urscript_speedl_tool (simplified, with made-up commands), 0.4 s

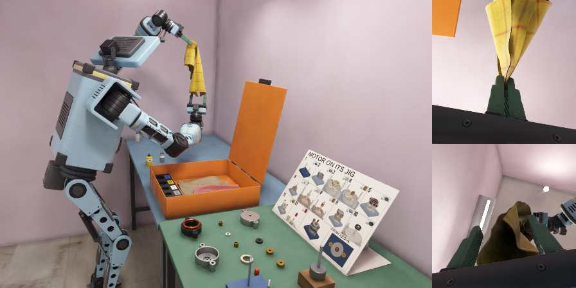R -94 217 1801, 5 -90 43, -99 1 13, 67. L -145 -63 1788, 82 57 9, -11 0 99, 3. Base. Camera 642, 1 28 96, 100 -5 0

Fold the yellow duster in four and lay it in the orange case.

right: speedl(in_tool([0.001, -0.004, 0.002, 0.00, 0.01, -0.13]), a=5)
right: rq_move(116)
left: speedl(in_tool([0.000, 0.000, 0.000, 0.00, 0.00, 0.00]), a=5)
left: rq_move(255)
set_base([0.000, 0.000, 0.000])
